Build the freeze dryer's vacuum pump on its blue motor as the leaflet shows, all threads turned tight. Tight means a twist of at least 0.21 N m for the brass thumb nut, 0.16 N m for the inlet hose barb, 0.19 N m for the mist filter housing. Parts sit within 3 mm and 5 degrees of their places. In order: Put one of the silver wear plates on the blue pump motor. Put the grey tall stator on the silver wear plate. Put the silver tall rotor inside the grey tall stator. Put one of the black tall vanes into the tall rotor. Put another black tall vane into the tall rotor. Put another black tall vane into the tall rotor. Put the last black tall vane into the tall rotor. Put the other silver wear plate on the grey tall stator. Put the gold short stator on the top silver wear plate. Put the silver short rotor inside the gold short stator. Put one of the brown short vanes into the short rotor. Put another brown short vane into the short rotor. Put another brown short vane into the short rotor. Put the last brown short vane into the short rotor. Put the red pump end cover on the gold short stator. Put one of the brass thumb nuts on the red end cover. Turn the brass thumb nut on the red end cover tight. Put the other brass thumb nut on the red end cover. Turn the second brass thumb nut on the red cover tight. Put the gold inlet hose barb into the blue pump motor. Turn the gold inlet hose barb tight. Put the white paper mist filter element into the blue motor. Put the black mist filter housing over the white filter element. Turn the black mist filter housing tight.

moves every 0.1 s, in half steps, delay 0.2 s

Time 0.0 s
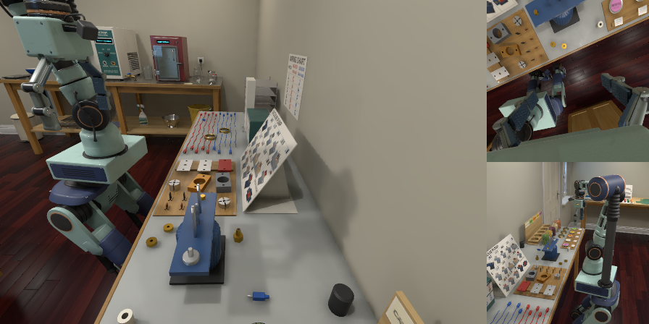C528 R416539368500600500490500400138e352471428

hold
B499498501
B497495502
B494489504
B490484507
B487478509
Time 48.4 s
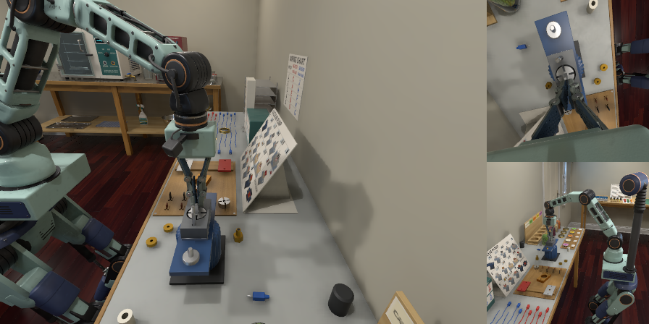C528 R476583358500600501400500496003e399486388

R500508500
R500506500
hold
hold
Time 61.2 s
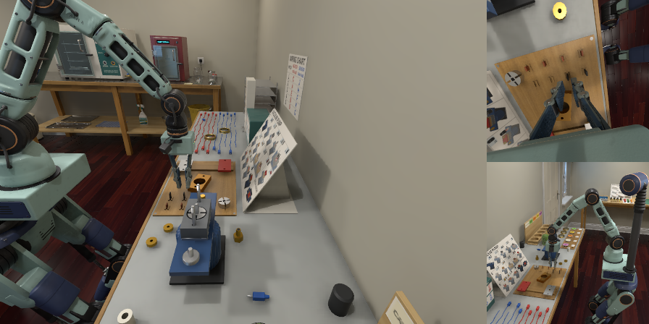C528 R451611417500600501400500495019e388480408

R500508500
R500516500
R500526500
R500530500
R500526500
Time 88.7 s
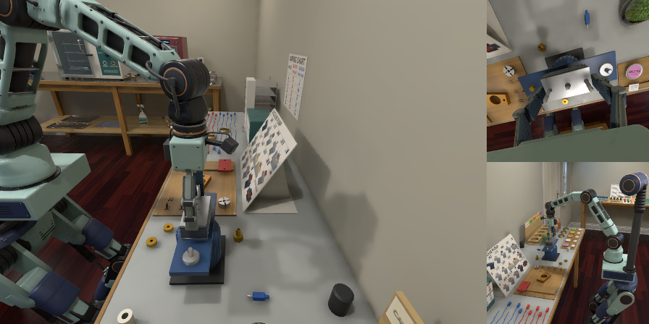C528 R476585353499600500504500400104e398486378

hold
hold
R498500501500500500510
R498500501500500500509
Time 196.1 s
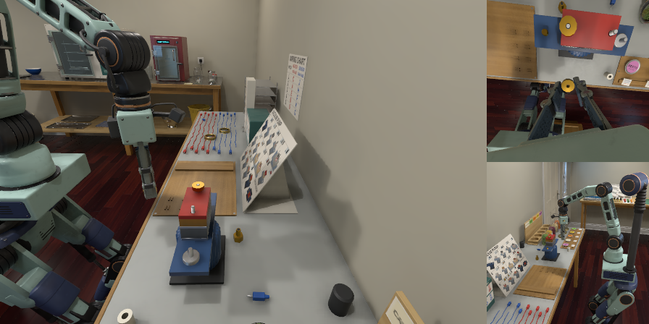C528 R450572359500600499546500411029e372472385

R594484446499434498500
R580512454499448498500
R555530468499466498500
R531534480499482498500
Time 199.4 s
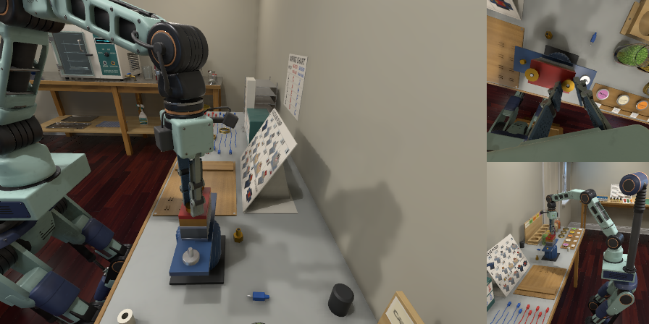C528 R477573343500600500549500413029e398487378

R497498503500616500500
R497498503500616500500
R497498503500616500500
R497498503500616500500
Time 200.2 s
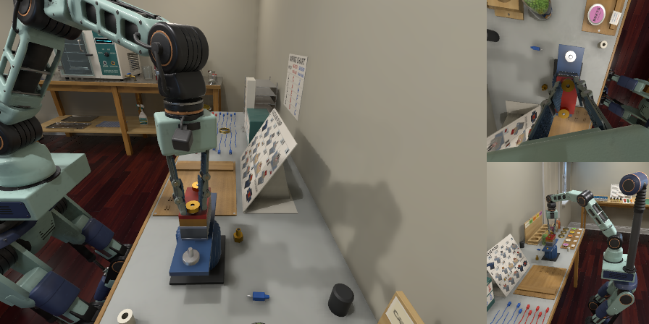C528 R477573343500600499405499468029e402488386

R499498504501616498500
R499498504499616498500
R499498504499614498500
R499498504499616498500
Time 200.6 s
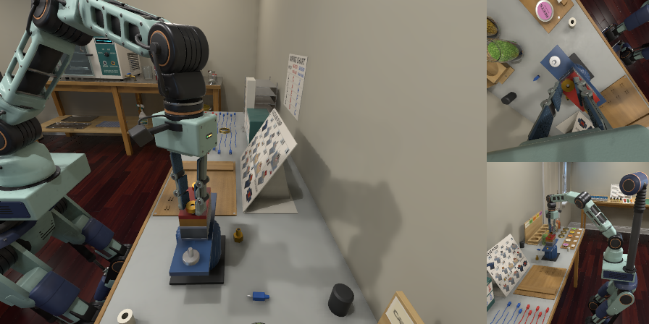C528 R477573343499600499414500551029e405491391

R501498504499614496500
R501498504499606496510e513516529
R501498504499566498508
R501498502498524501500
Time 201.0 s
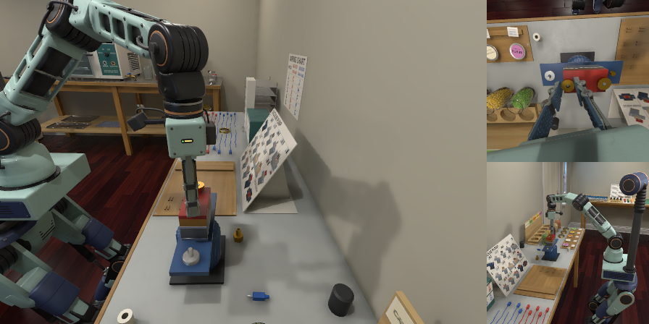C528 R477574343500600499483500599029e408493396

hold
R500500500500492500500
R500502500500452500500
R499500498501412502500
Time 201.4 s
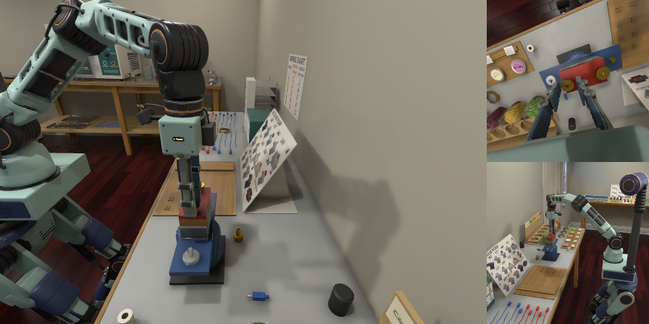C528 R477573344500600499503501600037e409495399

R499500498501394502500
R500500500501390502500
R500500500501388502500
R500500500500388500500
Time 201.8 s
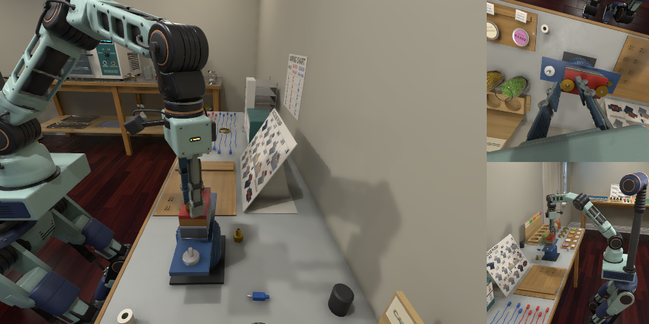C528 R477573344500600499442500581037e407493395

R500500500500390500500
R498500501499390502500
R500500500499390502500
R500500500501388502500
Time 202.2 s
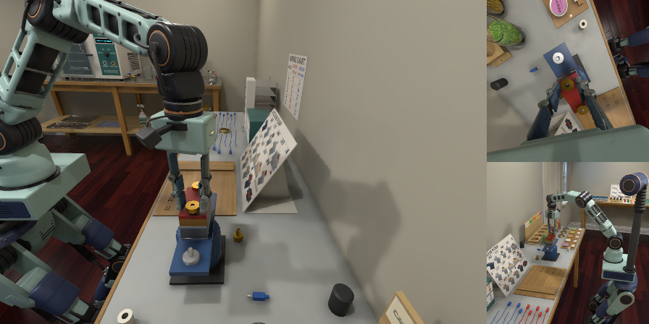C528 R477573344500600499400500509037e404490390

R499500498501390502500
R499500498501390502500e493496485
R500500500501390502500
R501500502501388502500
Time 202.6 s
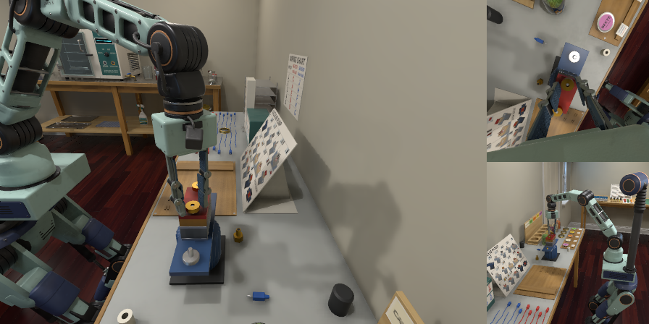C528 R477573343500600499427499431037e401488385

R500500500500388500500
R500500500500388500500
R500500500501390502500
R499500498499388502500
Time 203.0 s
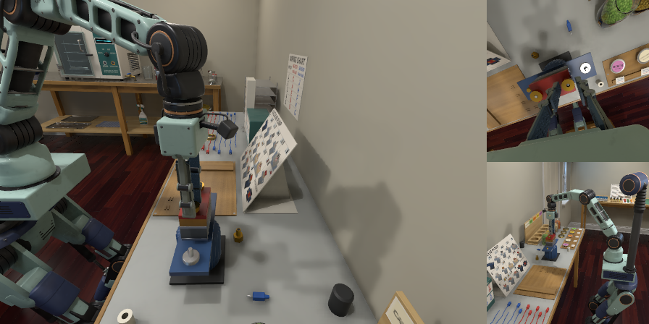C528 R477573344500600499503499400037e399487381

R499500498499388502500
R500500500501388502500
R500500500501390502500
R500502500501390502500
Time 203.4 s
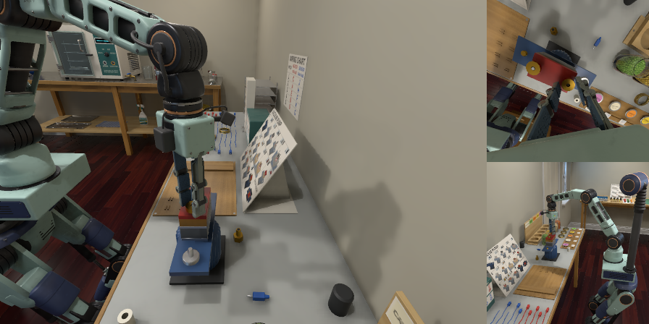C528 R477573343500600499577500436037e398486377

R500500500500390500500
R500500500500388500500
R500500500501388502500
R500500500501398502481
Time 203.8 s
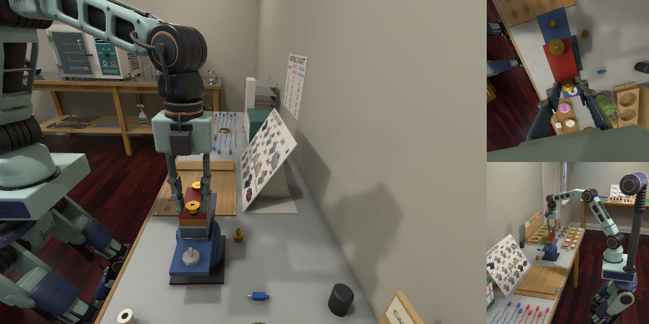C528 R477573343500600499599500515037e396486372

R500502500500436500500
R498500501500478500500
hold
R498500501500510500500
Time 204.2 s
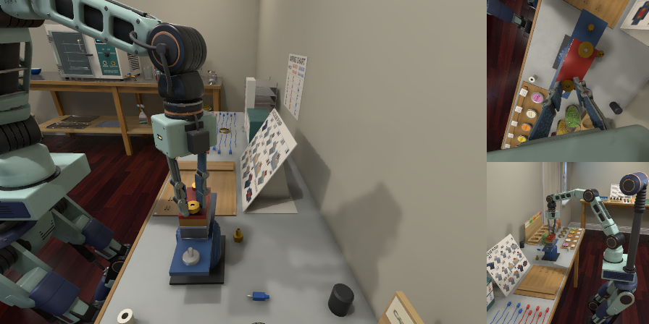C528 R477573343500600499573501569028e395486369

R498500501500548500500
R499500498500590500500e509500522
R499500498500608500500
R499500498499612498500
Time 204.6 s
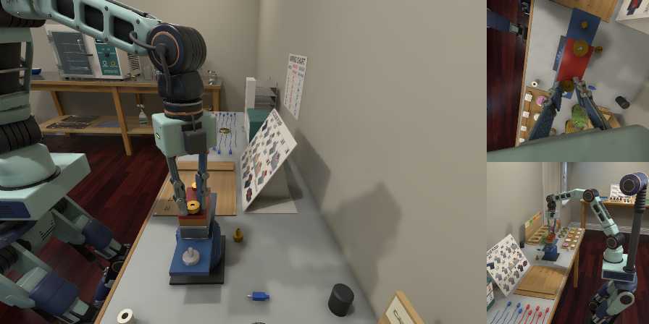C528 R477573344500600499587501549027e395486369

R499500498499614498500
R498500499499612498500
R497498497499610498500
R497498497499612498500
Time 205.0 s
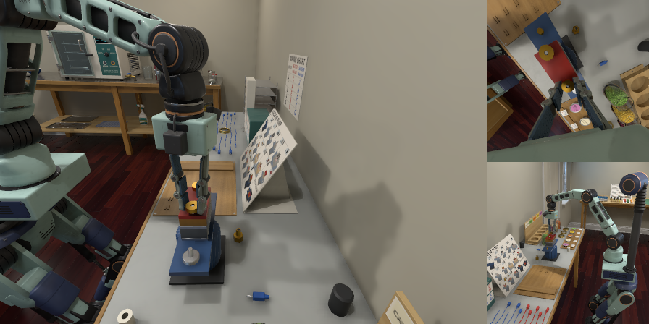C528 R477573344499600499595500468027e397486374

R498498499499610498500
R496498499498612499500
R496498499498612499500
R496498499499612498500
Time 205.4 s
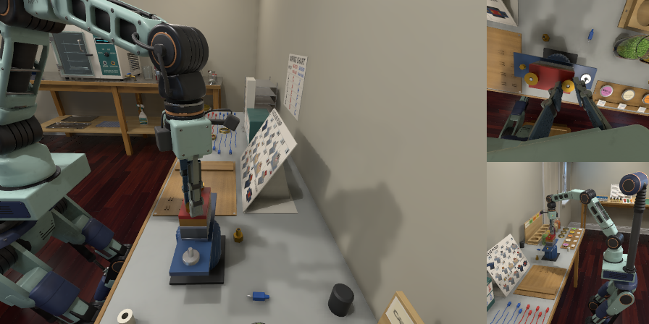C528 R478574343500600500538500408027e399487378

R496498499499612498500
R496498501500610500500
R496498501500610500500e513508527
R496498501500612500500
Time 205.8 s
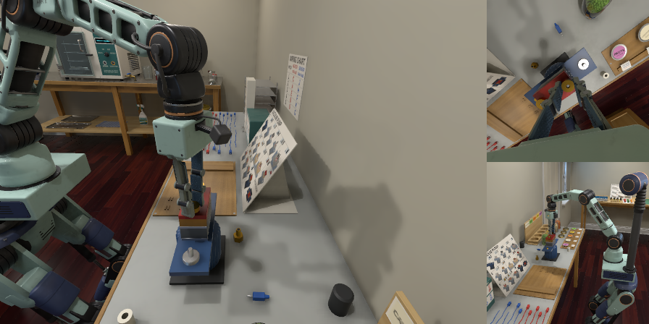C528 R478574343500600499456500410027e400487382

R496498501500612500500
R497498503499612498500
R497498503499614498500
R499498502499614498500
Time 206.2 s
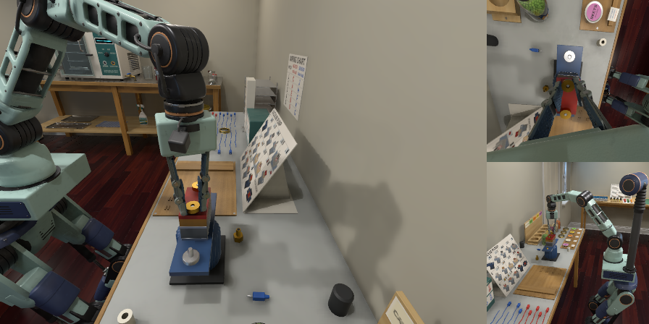C528 R477574343499600499404499472027e403489387

R499498502501612498500
R499498502501610496500
R499496502499610496500
R501496502499610498500
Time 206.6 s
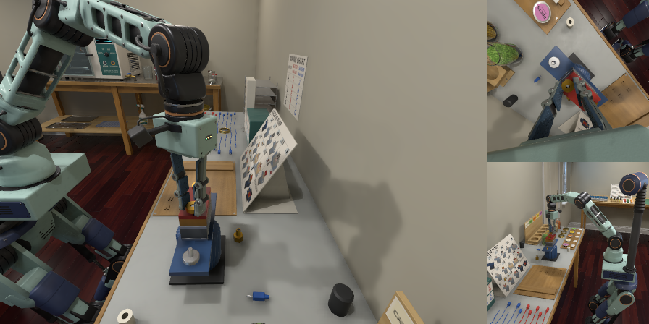C528 R477574343499600500416499555027e405491391

R501496502499608498500e515516529
R501496502497604497500
R501496502498566499500
hold
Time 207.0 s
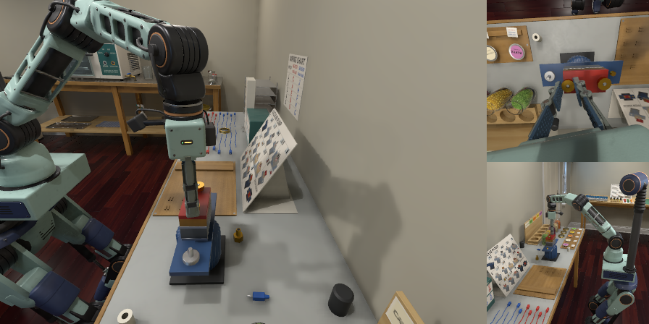C528 R477574343499600500484500599027e408494396

hold
hold
R502496501499500498510
hold
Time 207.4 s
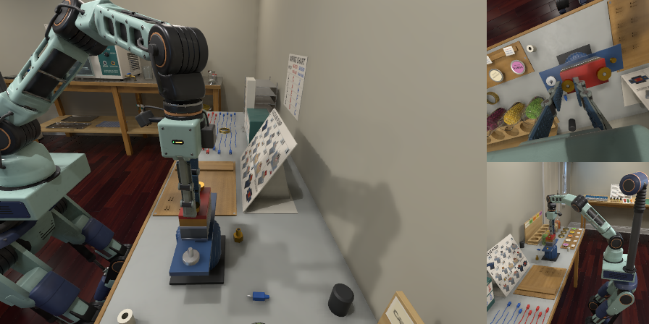C528 R477574343499600500503500600027e409495398

R498498501498500501500
hold
R499502498500474500500
R499502498501430502500
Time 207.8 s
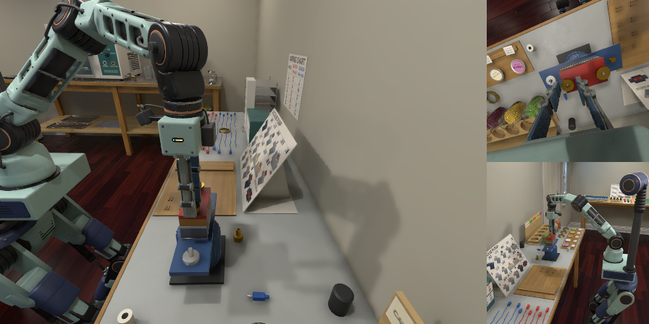C528 R477573343500600499503501600037e409495399

R499500498499400502500
R500500500499390502500
R500500500501388502500
R500500500501390502500
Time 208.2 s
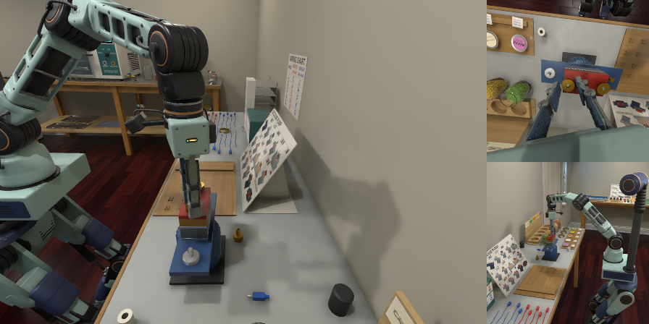C528 R477574343500600499450501586037e408493396

R500500500501388502500
R500500500501388502500
R500500500501390502500
R498500501501388502500
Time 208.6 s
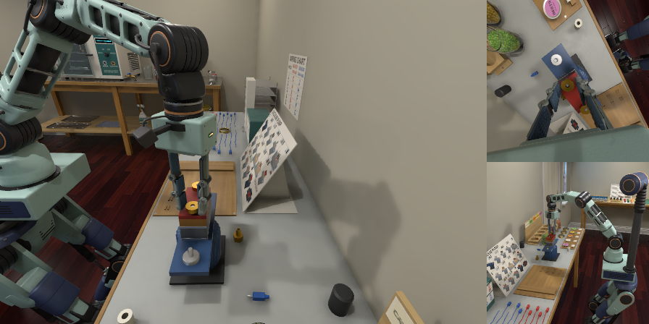C528 R477574343499600499402500520037e404490391

R500500500501388502500
R500500500500388500500e491494486
R500502500501388502500
R500502500501388502500
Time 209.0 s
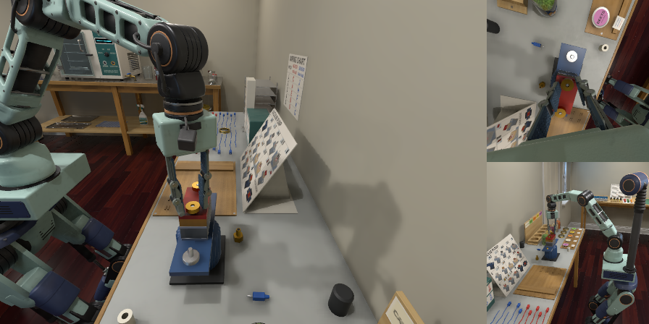C528 R477573343500600499420499440037e402488386

R500500500501390502500
R498500501501388502500
R500500500500390500500
R502500499500388500500
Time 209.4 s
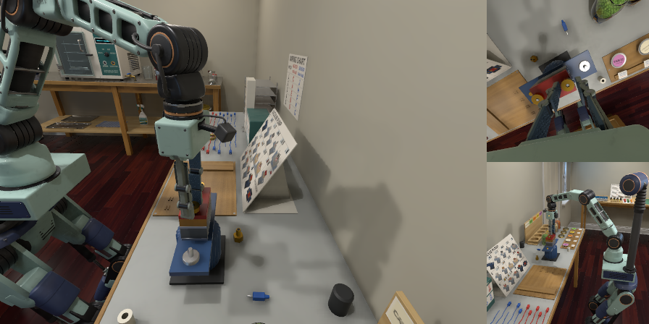C528 R477574343499600499492499400037e400487382

R500500500499390502500
R500500500499388502500
R500500500501388502500
R500500500501388502500
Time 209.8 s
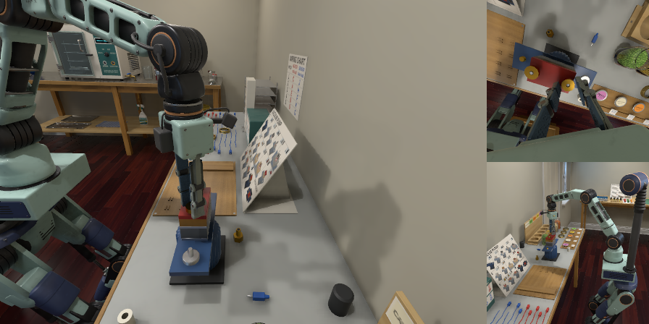C528 R477574343499600499569500428037e398486377

R500500500500390500500
R500500500500390500500
R500500500501388502500
R500500500501388502500
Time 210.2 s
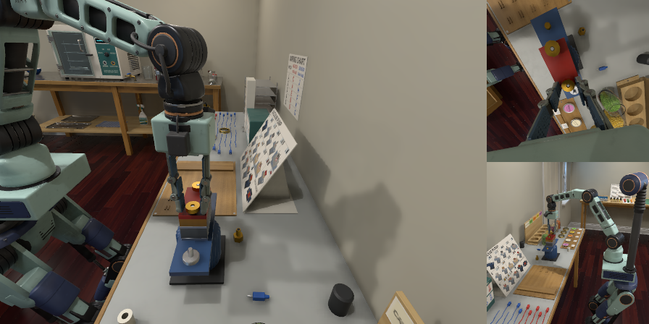C528 R477574343500600499600500504037e396486373

R500500500501412502481
R498500501500458500500
hold
R500500500500500500500
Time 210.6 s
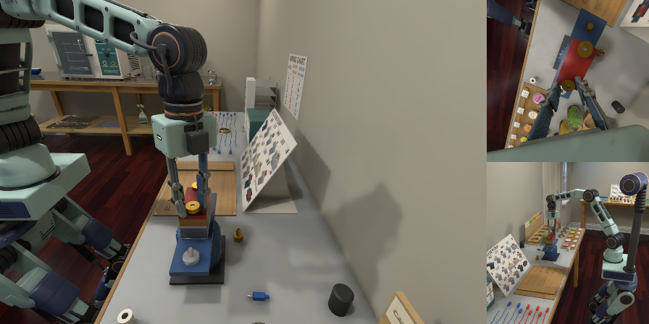C528 R477573343499600499574501568033e395486369

hold
hold
R499500498500526500500
R499500498500570500500
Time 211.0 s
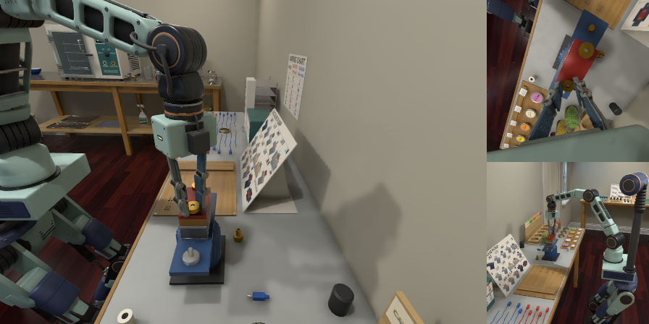C528 R477573343500600499573501569027e395486368

R499500498499600498500e508498525
R499500498499612498500
R498500499499612498500
R498500499499612498500
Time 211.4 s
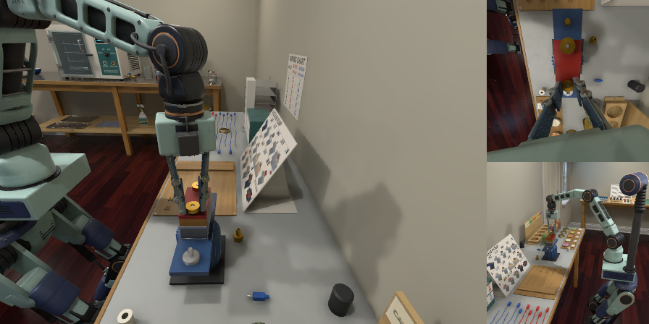C528 R477574344500600499598501520027e396486371

R498500499499610498500
R498500499499610498500
R498500499499596498500
R498500499498566499500
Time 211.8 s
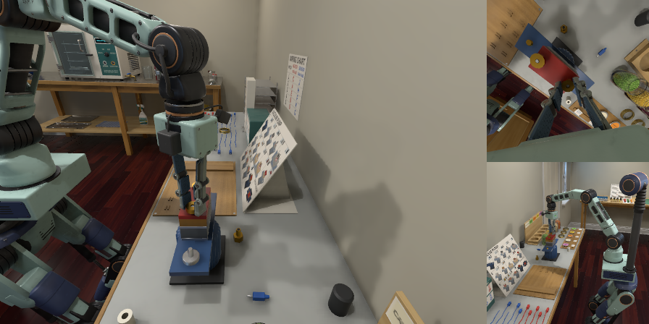C528 R477574343499600500580500440027e398487375

R498500499498544499500
R496500499498538499500
R496500499498538501500
R496498499498538501500
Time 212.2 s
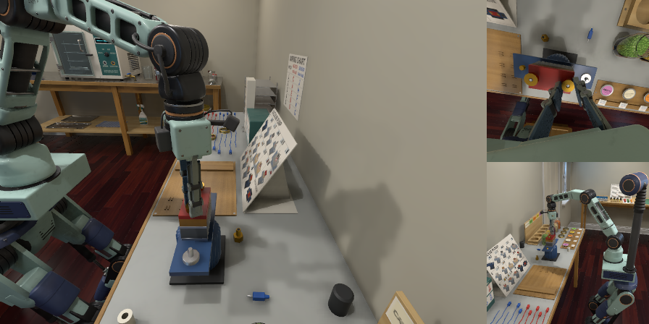C528 R477574343500600500543500410027e399487378

R496498499500552500500
R496498499500582500500
R496498499499604498500
R496498501499610498500
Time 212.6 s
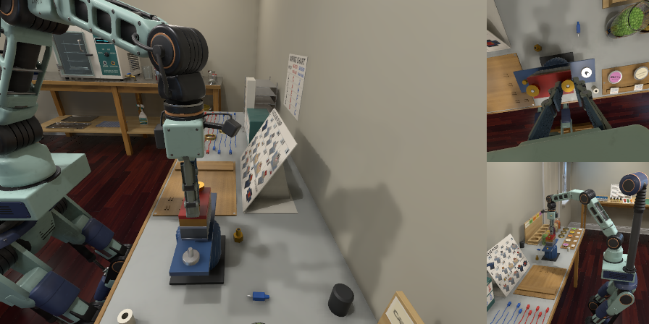C528 R477574343500600500506500400027e399487380

R496498501500612500500
R496498501500610500500e515508527
R496498501500612500500
R498498501499612498500
